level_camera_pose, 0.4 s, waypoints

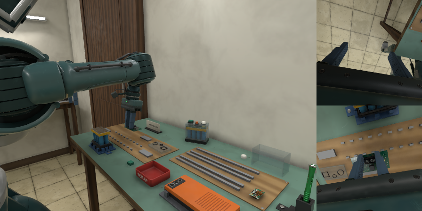R -142 264 831, -16 98 -13, -63 0 77, 27. L -510 194 1093, -1 100 0, 64 1 -77, 96. Base. Camera 347, -1 21 98, 100 3 0
R464566458484598487437500577027 L372549523499600500564501423096 B500500500

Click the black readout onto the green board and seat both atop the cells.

R443558449484598487437500577019
